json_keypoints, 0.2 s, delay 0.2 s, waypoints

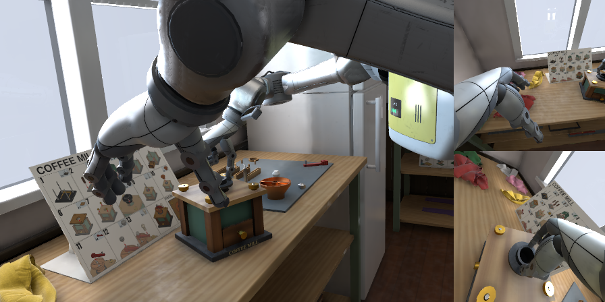R 550 -160 174, -1 3 -100, 99 17 -1, 27, tips 14 20 134, 16 78 135, 7 48 68, -11 47 60. L 582 419 342, -9 -50 -86, -94 33 -10, 104, tips 9 10 133, 25 -112 135, 6 -113 135, -11 -113 131. Base. Camera 514 845 473, 0 -97 -23, -100 2 -8
{"right": {"points": [551.6, -164.4, 293.8, 526.7, -164.4, 174.1, 572.9, -156.3, 173.7], "thumb": [13.6, 20.0, 133.8], "index": [15.9, 78.1, 135.0], "middle": [6.8, 48.2, 68.0], "ring": [-10.7, 47.0, 60.2]}, "left": {"points": [593.4, 479.3, 445.1, 524.5, 439.5, 336.1, 640.5, 398.2, 348.0], "thumb": [8.8, 9.9, 133.1], "index": [24.9, -112.5, 134.8], "middle": [6.5, -112.6, 135.3], "ring": [-11.3, -113.1, 131.3]}, "base": [0.0, 0.0, 0.000]}

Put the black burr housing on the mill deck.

{"right": {"points": [550.2, -163.0, 289.4, 533.8, -162.4, 169.5, 565.0, -156.9, 169.4], "thumb": [12.6, 45.0, 127.8], "index": [19.4, 52.8, 128.0], "middle": [6.8, 47.0, 69.4], "ring": [-10.7, 46.4, 60.3]}, "left": {"points": [593.4, 478.8, 445.4, 524.3, 439.3, 336.4, 640.4, 398.2, 347.9]}, "base": [0.0, -0.1, 0.001]}
